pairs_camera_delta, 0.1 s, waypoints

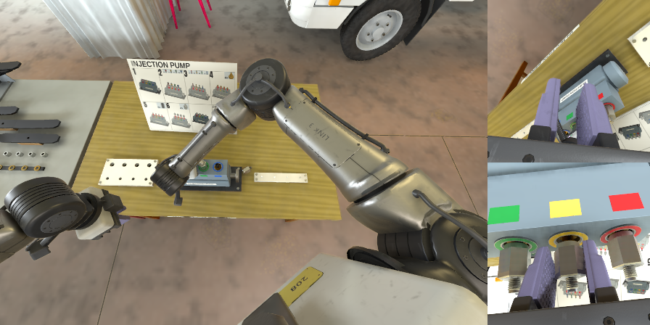R -205 12 643, -5 -17 98, -100 9 -4, 29. L -318 136 448, 0 38 93, -56 -77 31, 20. Base. Camera 786, 0 -38 -93

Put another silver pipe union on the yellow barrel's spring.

R: position x=-1 y=+2 z=+4 rotation rx=-0.4 ry=+0.1 rz=+0.0 grip=-29 | L: position x=-1 y=+0 z=+0 rotation rx=-0.3 ry=+0.0 rz=-0.3 | base forward=+0 left=+0 turn_left=+0.0
